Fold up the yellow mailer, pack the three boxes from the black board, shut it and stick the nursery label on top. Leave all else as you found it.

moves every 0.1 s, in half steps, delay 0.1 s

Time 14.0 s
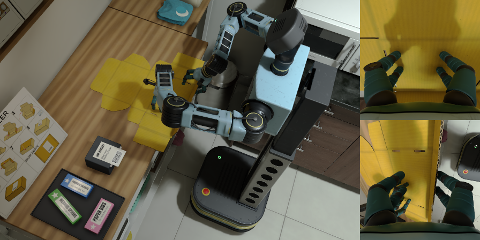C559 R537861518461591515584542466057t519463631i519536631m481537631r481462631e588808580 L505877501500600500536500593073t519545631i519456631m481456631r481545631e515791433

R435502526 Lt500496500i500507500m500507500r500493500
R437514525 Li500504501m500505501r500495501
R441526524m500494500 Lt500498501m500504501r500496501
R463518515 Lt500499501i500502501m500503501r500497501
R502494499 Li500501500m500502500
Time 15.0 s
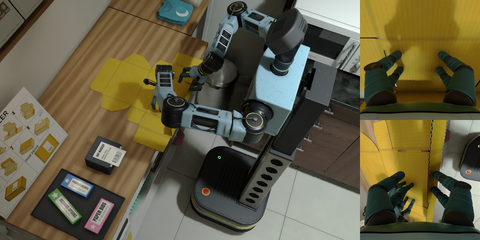C559 R539861518460590515584543467054t519463631i519533631m481532631r481462631e588809580 L505877501499600500536500593070t519543631i519457631m481456630r481544630e515790432

R548502481m500503500
Ri500503500m500504500
Rm500504500
hold
hold
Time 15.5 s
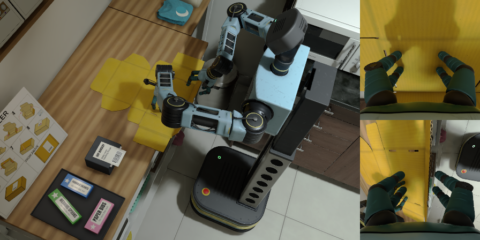C559 R545861515460591516584542467058t519463631i519537631m481536631r481462631e588810580 L505877501499600500536500593070t519543631i519457631m481456630r481544630e515790432

hold
hold
R498502501
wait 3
R505496507498488490500 L502514495
R509492512497474482500 L502510495
R511488517496464474500 L502506495
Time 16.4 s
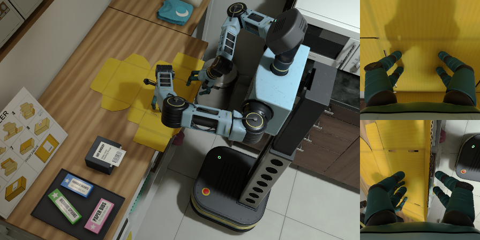C559 R545861516462592514586540469058t519463631i519537631m481537631r481462631e590809581 L505877501499600500536500593070t519543631i519457631m481456630r481544630e515790432

R514486518495462472500 L502502495
R514484518493460473500 L502500495
R516484517493460473500 L502496495
R517484517492460475500 L502492495
R517486517492460480500 L502490495
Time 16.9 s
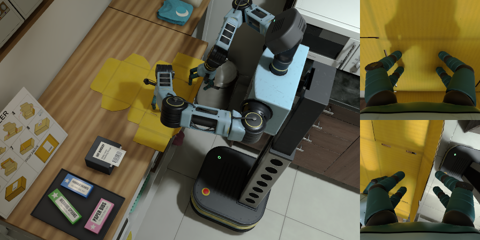C559 R548858520480598501598520496058t519463631i519537631m481537631r481462631e595803586 L505877501499600500536501593071t519544631i519457632m481457631r481543631e515790432

R518490519490460485500 L502488495i500499499m500499500r500501500
R518492519487460488500 L507490495
R518494519484458493500 L509492496
R520496518481458497500 L511492496
R520496518479460502500 L513494495
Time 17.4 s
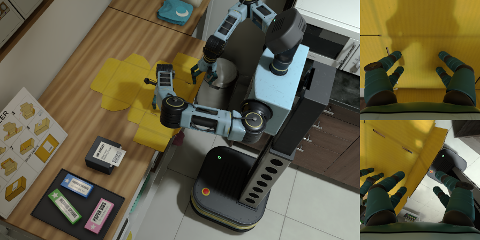C559 R552857523489599488597513522058t519463631i519537631m481537631r481462631e604801591 L506875500499600500536500593072t519544631i519456631m481456631r481544631e515789431

R523498519476460505500 L516494491
R523500519475460508500 L518496491
R522502517474460510500 L520496490
R522502517476462514500 L522498491
R521502515474462517500 L524498490
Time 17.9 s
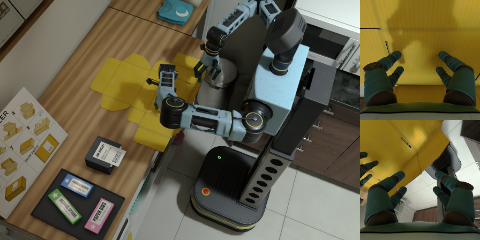C559 R556857526490595470587522543058t519463631i519537631m481537631r481462631e619799594 L509874499499600500536500593072t519544631i519456631m481456631r481544631e515787429

R521504515475464519500 L528500489
R519506514476466520500 L527500487
R518508512477468524500 L527500487500498500500
R517510510476470527500 L527500487
R517512510478472530500 L528500489
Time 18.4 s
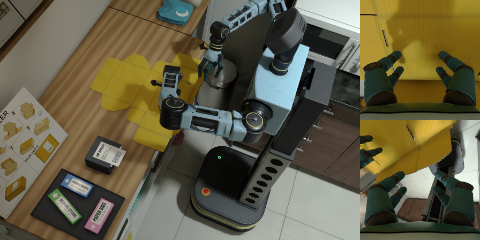C559 R560858529487586450568544558058t519463631i519537631m481537631r481462631e632796595 L515874497499600500536500593072t519544631i519456631m481456631r481544631e514787428

R516514509479474532500 L528500489
R516514509479476534500 L528500489
R514516507478476537500 L527500487
R514516507479478539500 L527500487
R514518507480478541500 L527502487
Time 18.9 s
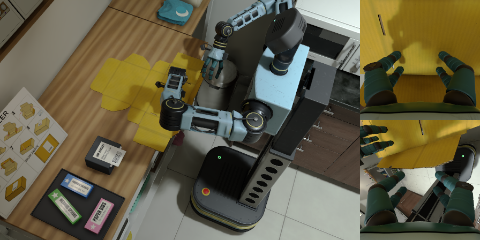C559 R562861531478573435545567559058t519463631i519537631m481537631r481462631e641794594 L520874495499600500536500593072t519544631i519456631m481456631r481544631e514786426

R514518507480480541500 L520514490
R508518510481480538500 L512526493
R480512521485486528500 L505526496
R450506531491492516500
R434502529
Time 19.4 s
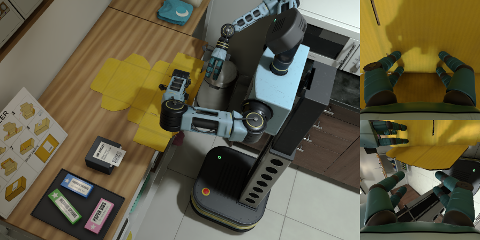C559 R562863533472559424522581554058t519463631i519537631m481537631r481462631e642795594 L522877494499600500536500593071t519543631i519456631m481456631r481544631e514788426

R433500521 Lt500501500
R438500506
R440498496e449518503 Lm500500501r500501501
R441498483
R439498477
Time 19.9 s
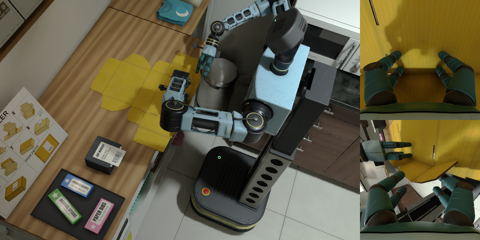C559 R550863536471557423520582554058t519463631i519537631m481537631r481462631e632800594 L522877494499600500535500594071t519543631i519456631m481456631r481543631e514788426

R422500488i500500501 Lt500502501
R406498501 L501508497500500500500
R413498494
R436498474 Lr500502500
R462498455
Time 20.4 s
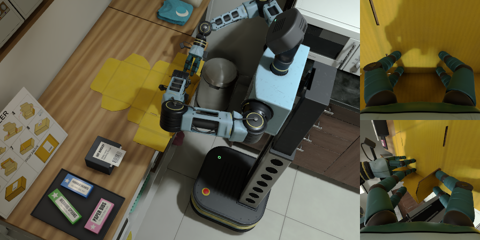C559 R534863535472557423520582554059t519463631i519538632m481537631r481462631e618805593 L522877494500600500535500594072t518544632i519456631m481456631r481544631e514788426

R479500444
R492500438 Lt500502499
R503500438i500500499 Lr500500499
R512498444 Lr500499500
R518498449 Lm500499500
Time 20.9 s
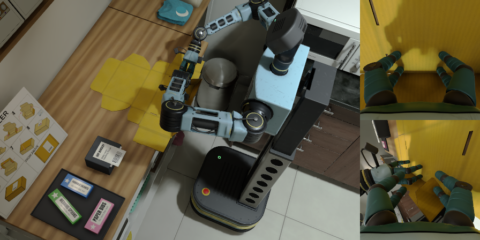C559 R531863524471558424520582554058t519463631i519537631m481538631r481462631e614807592 L522877494500600500535500594072t518544631i519456631m481456631r481545631e514788426

R520498459
R520498468m500499500
R516498481
R508500493
R491500514m500499500 Lt500501501i500500501
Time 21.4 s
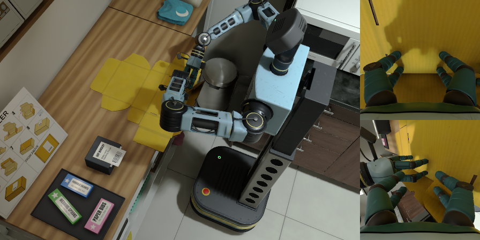C559 R534863517471558424520582554058t519463631i519537631m481537631r481462631e615807592 L522877495500600500535500594073t518545631i519456631m481456631r481545631e514788426

R477500539
R476500570 Lr500498501
R484500588
R495500573 Lr500498500
L501508497
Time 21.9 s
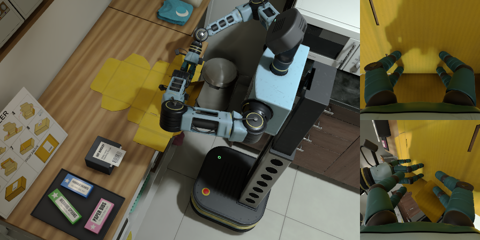C559 R531863530471558424520582554058t519463631i519537631m481536631r481462631e616806592 L522877495499600500535500594073t518544631i519456631m481456631r481544631e514788426

Rm500501500
Lt501501500
hold
hold
R496496538 Li500501500
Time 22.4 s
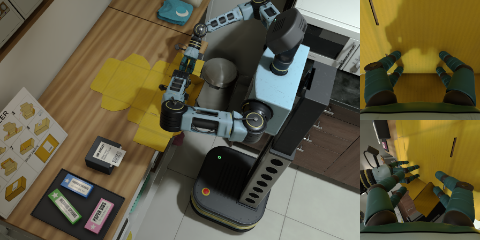C559 R531863532471558424520582554058t519463631i519537631m481537631r481462631e617806592 L522877495499600500535500594073t519544631i519455631m481455631r481544631e514788426

R493494578e503490503 Lm500500501
R479496608e492492501
R464498614 Lt500500499
R447502610 L503508497502498506500
R434504604 L503506497504498511500m500501500
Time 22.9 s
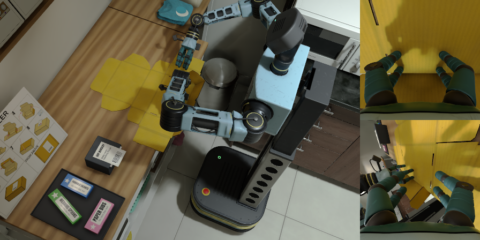C559 R526863551471557423520582554058t519463631i519537631m481537631r481462631e614806592 L522877495499600500535500594073t519544631i519456631m481455632r481543631e514787427

R426506601 L504506494507500517500
R423512591 L504506494507500519500t500500501e500486506
R419528563 L505504496507500519500r500500501
R421544523 L505504496507500519500
R437542482
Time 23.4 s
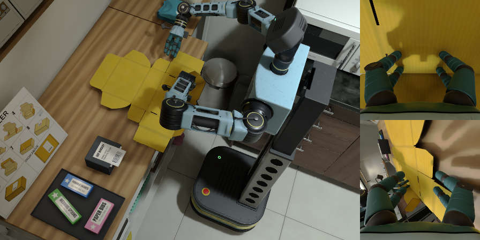C559 R509868567472557423520582553058t519463631i519537631m481537631r481462631e594810583 L523877494486599506535500594072t519544631i519456631m481455631r481544631e514785427

R454526456 Lm500501500
R471512443 Lt499499500i500499500
R479504442
R487498456 L499504498497500493500
R491494473 L497506499493500483500
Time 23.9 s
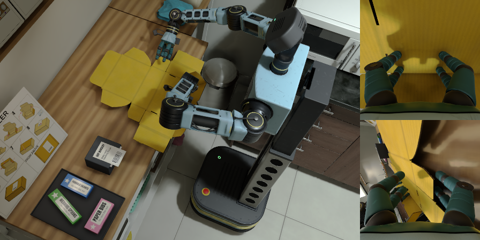C559 R504870558471558423520582554058t519463631i519537631m481537631r481462631e588812578 L523877494485599506535500594072t518544631i519456631m481456631r481544631e514784427

R497490488 L496508500490500476500
R499486492 L496510500490500474500
R497472486m500499500 L497510499493500481500t501500500
R493458477 L499510498496500489500
R488448466 Lm500501500r500501500
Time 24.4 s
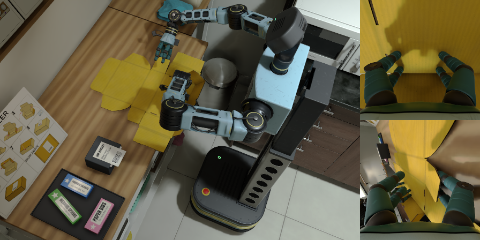C559 R502866555471558424520582554059t519463631i519538631m481538631r481462631e589810579 L523877495499600501535500594072t518544631i519456631m481456631r481544631e514786427

R487448456
R482458445 L501510497
R478470440i500498501m500498500 Lr500501499
R476484434
R477498432 Lt500501499
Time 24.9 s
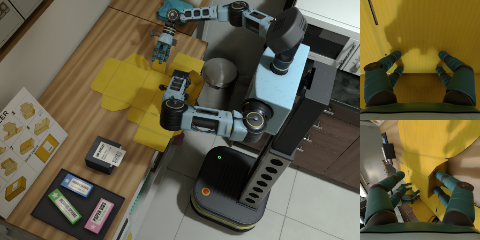C559 R499859546471558424520581554059t519463631i519538631m481538631r481462631e588808580 L523877495499600500535500594072t519544631i519456631m481455631r481544631e514787427

R478512434 Lt500501500m500502500
R480524439i500498500m500498500
R482532449m500499500 Lr500500501
R485536458m500501500 Li500501500
R490534470m500501500 Lm500502500
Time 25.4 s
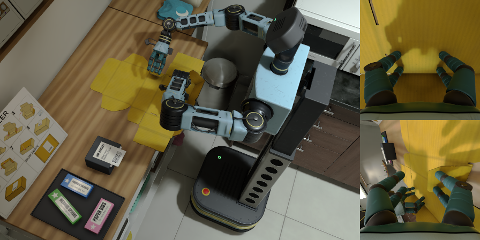C559 R494864534471558424520582554057t519463631i519536631m481537631r481462631e584811575 L523877495500600500535500594072t519544631i519456631m481456631r481545631e514787427

R494528481
R498518490i500500499 Lr500499500
R500506496
R506486509i500501500
R509466522 Li500500501m500502501
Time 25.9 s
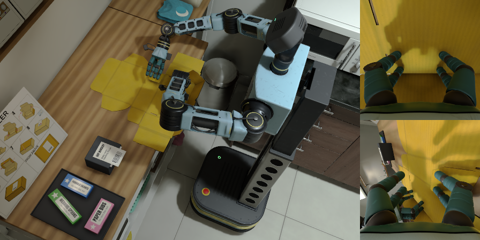C559 R494867532471558424520582554057t519463631i519536631m481537631r481462631e583812574 L522877495500600500535500594072t519544631i519456631m481456631r481545631e514787427

R516454541 Lr500498501
R522452556
R527462567
R528472575e522480528
R531480576
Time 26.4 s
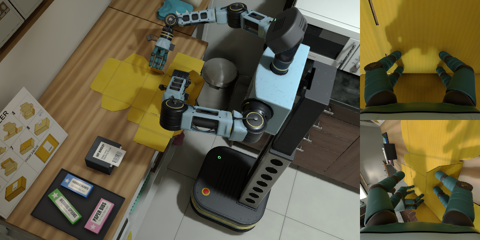C559 R499858545471558424520582554058t519463631i519537631m481537631r481462631e588808580 L523877495500600500535500594073t519544631i519456631m481456631r481544631e514787427

R530484574
R522488554
Lr500498500
hold
hold
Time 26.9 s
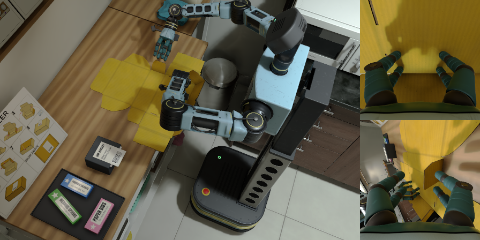C559 R502857553471558424520582554058t519463631i519537631m481537631r481462631e591806583 L523877495500600500535500594073t519544631i519456631m481455631r481544631e514787427

Lm500503500
hold
hold
hold
R501498497 Li500501500
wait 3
R532504526t500512500i500488500m500488500r500512500
R565508556
R594512579t500511500i500488500m500488500r500512500
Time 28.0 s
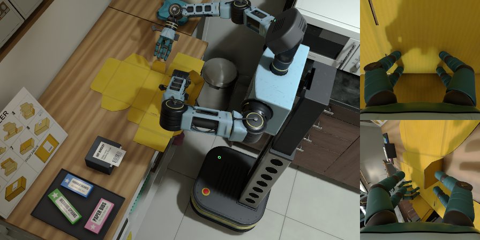C559 R504857555471558424520582554047t519469631i519532632m481532631r481467631e595806585 L523877495500600500535500594073t519545631i519456631m481456631r481545631e514787427

R604512583t500504500i500494499m500494499r500506499 Lt500499500
R611512572t500511497i500482495m500483495r500518495
R616512559t500504499i500493498m500494498r500506498 Lm500503501
R621514540t500509497i500486495m500486496r500514496
R628516524t500496501i500507502m500507502r500494502
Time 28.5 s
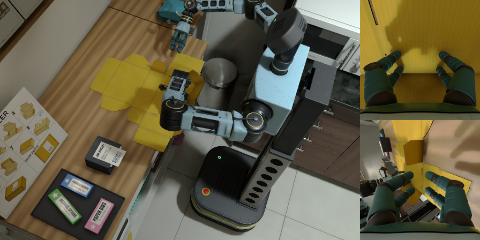C559 R525859570470558424520582554018t519481629i519516629m481516629r481483629e614805592 L523877495500600500535500594073t519544631i519456631m481456631r481544631e514787427

R632516507t500495502 Lr500498501
R636516495m500509503r500491503
R639518487
R632522486 Lm500504500
R599540488 Li500502500
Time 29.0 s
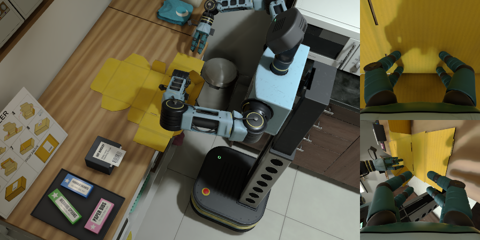C559 R552863571470558424520581554029t519477631i519522631m481523631r481478631e637797594 L523877495500600500535500594073t519544631i519455631m481456631r481544631e514787427

R561560491
R527576493 Lr500498500
R511582489 Lt500499501i500502501
R497560465
R482532440e483512500
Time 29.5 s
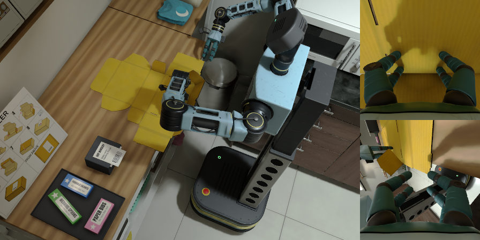C559 R562877569471557423520582554029t519477631i519522631m481523631r481477631e637801594 L523877495500600500535500594072t519544631i519456631m481456631r481544631e514787427

R481496443
R487472462
R495456483
R491454495
R457464511
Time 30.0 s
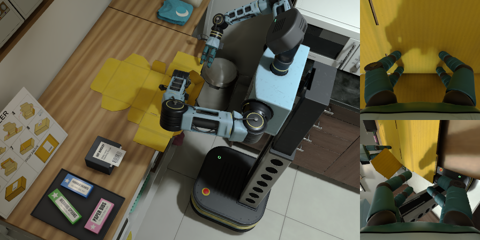C559 R559873562471558424520582554030t519477631i519523631m481523631r481477631e638798594 L523877495499600501535500594072t519544632i519456631m481456631r481544631e514787427

R424478524
R427490523 Lt500500499m500503501
R452494515
hold
hold
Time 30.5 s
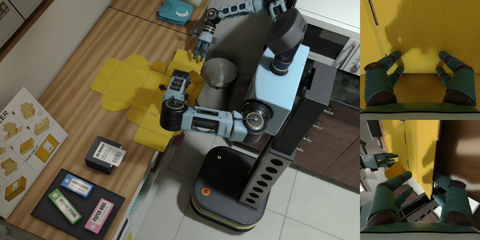C559 R549870565472558423520582554030t519477631i519524631m481523631r481477631e630802594 L523877495500600500535500594072t519544631i519456631m481456631r481544631e514787427

hold
Li500503500r500499500
Rt500505500i500495500r500505500
R502498499 Lm500502500
R503498501t500505500i500499500r500505500 Lt500500501
R503496503t500505500i500501500r500505500
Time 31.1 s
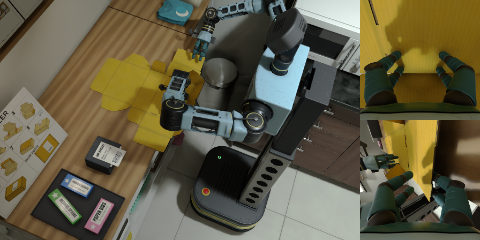C559 R548870566471558424520582554024t519481631i519521631m481523631r481481631e630802594 L523877495500600500535500594072t519544631i519456631m481457631r481544631e514787427

R504496505t500505500r500505500
R502496506t500505500r500505500
R502496506t500505500r500505500
R501496504t500505500r500505500 Li500502500m500501500
R503496503t500505500r500505500
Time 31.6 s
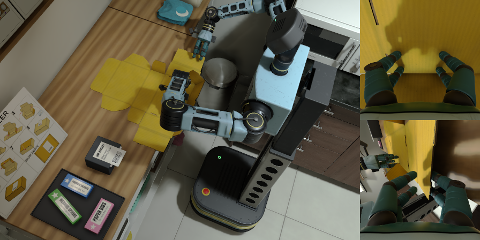C559 R549870567471558423520582554018t519489631i519523631m481523631r481488631e631801594 L523877495500600500535500594072t518544631i519456631m481457631r481543631e514787427

R504496505t500505500r500505500
R503494501506500498500t500505500r500505500 Lr500500501
R497488493513500495500t500502499i500496499m500496499r500503499
R494482485523500493500t500507496i500485495m500485496r500511494
R492480480527500491500t500513492i500474489m500474490r500521487 Lm500501501
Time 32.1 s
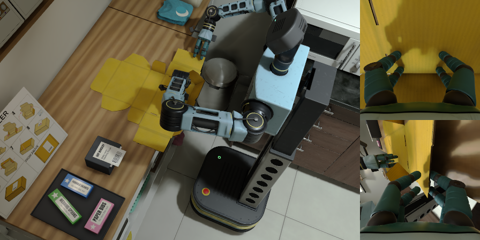C559 R549868567473562427522578558007t519496630i519519630m481520630r481496630e632800595 L523877495500600501535500594072t518544631i519456631m481456631r481543631e514787426

R492480475530500490500t500517489i500469484m500470484r500526481 Lr500501500
R491480473533500487500i500475487m500476487r500522485 L501510497m500500501
R490482470535500486500t500513492r500521485
R488484466537500485500r500520486
R488486464539500484500 Lt500501499r500502500
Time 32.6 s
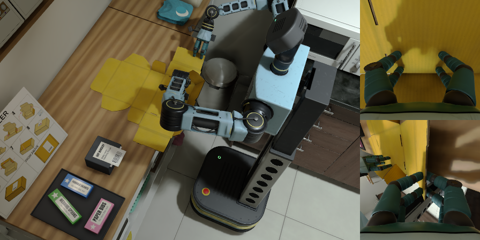C559 R548865564478578441527563573000t519500627i519513628m481514629r481501627e632797595 L523877495500600500535500594071t518543631i519457631m481456631r481543631e514787427

R488486464539500484500 Lm500501500
R486488460541500484500
R483492453545498482500 Lr500503500
R483494447547498483500e423500496 Li500500501
R480496445549500482500 Lt500500501
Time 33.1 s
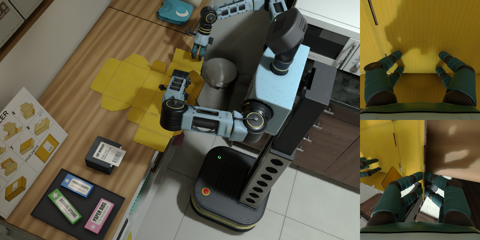C559 R546863557488593466533536587000t519500628i519513628m481513628r481500627e623797595 L523877495500600500535500594071t518544630i519457631m481456631r481543631e514787427

R480500445549500482500
R480508445548500481500
R482516445548500481500 Li500499500r500503500
R482520445549500482500i500477489m500478489r500522484
R485504458538500487500
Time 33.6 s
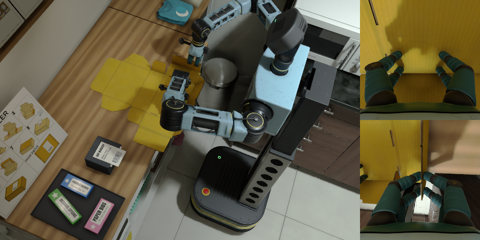C559 R542864548500600498535502594000t519499628i519512628m481512628r481499628e602798590 L523877495499600500535500594071t518544631i519457631m481456631r481544631e514787427

R494470479519500494500 Li500498500r500503500
R495436483502500499500 Lt500499500
R490414465
R478418435494498500500 Li500498500
R466430404492498501500t500515490i500479489m500479489r500523482 Lr500501500
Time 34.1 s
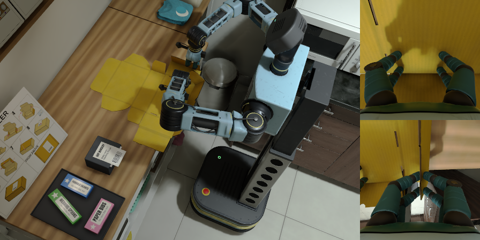C559 R540855543503600509536490593000t519499629i519512628m481512628r481499628e594794587 L523877495500600500535500594071t518544631i519456631m481455631r481545631e514787427

R466452404492498501500
R476472430
Ri500480491m500481491r500525482 Li500498501r500500501
Li500497501
Lr500499500
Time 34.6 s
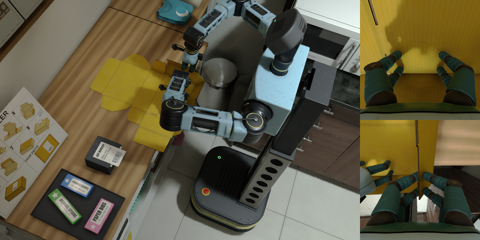C559 R535847529502600506535493593000t519498629i519512627m481512627r481498629e585793582 L523877495500600500535500594071t518544631i519457631m481456631r481546631e514787427

Rr500526481
R502500499496500501500t500513492i500485493m500486494r500520486 Li500497500r500499500
R508492520493500503500t500504498i500495498m500495498r500507496 Lt500501500
R517478543489500504500t500499500i500501500m500501500r500499500
R526450565t500497500i500503500m500503500r500497500 Lr500498500
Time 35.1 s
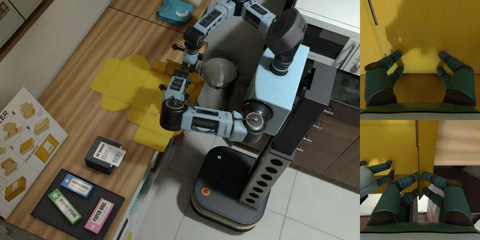C559 R536846531501600504535496594000t519497629i519512628m481512627r481497629e589793584 L523877495499600500535500594071t518544631i519457631m481456631r481545631e514787427

R527428567493500503500t500495500i500505500m500505500r500495500 L500502496
R517434526t500481501i500520502m500520502r500476501 L500462494i500496500
R500462472t500473502i500528503m500528503r500469502 L498416490
R484496427t500474501i500521502m500521502 L501382487504500499500i500499500e500436463
R474524403i500509501m500509501 L506376478507498495500i500502500
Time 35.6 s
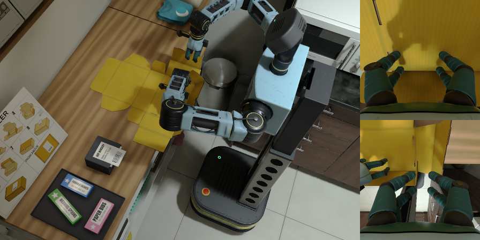C559 R538837535499600500535500594050t519471631i519536631m481537630r481470631e593790587 L522867494500600501535499594075t518544631i519453631m481457631r481544631e514782423

R471546402i500500501m500500501r500493500 L514394466513498490500m500499500
R471562411500500500500t500497500 L524418454520498485500r500501500
R476578430i500499500 L534448439530498479500
R481592447 L540472428537498474500
R487606468 L546486421540496471500
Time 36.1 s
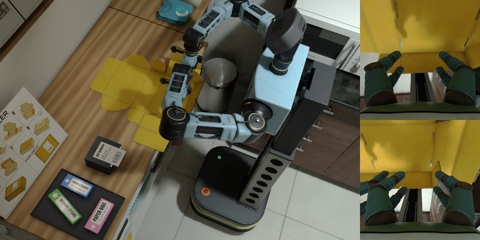C559 R532847519501600500535499594058t519463631i519537631m481537631r481463631e580795577 L526852487508599513533485593073t518544631i519455631m481456631r481544631e516777403

R491616484 L549492418542496470500
R494624496 L551496419544496469500
R496624501 L550500422545496471500
R499604503 L546508428545498473500
R501578504 L538516433548498479500
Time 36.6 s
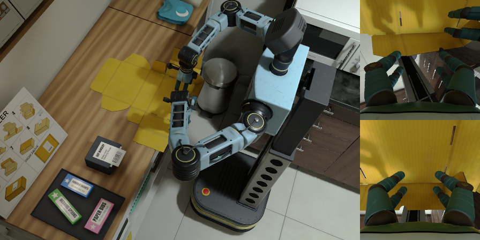C559 R530870516501600500535500594058t519463631i519537631m481537631r481463631e579805573 L536851471525587542525452584073t518544631i519455631m481456631r481544631e532786372

R501546504 L529532443549498487500
L522546452549498493500
L515558462551496499500
L501562470548496502500
L466550486535496506500
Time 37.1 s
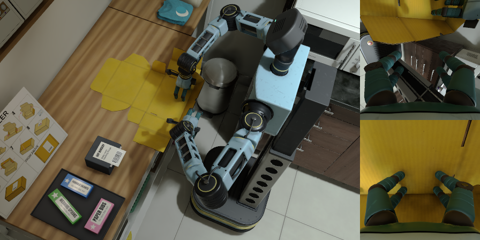C559 R530877516500600500535500594058t519463631i519537631m481537631r481463631e580807573 L541858461531565569519424563073t518544631i519456631m481456631r481544631e549791358

L434530503
L424512520
Rt500500501 L432502529
R503510503i500500501 L446498537
Re497498499 L457498543
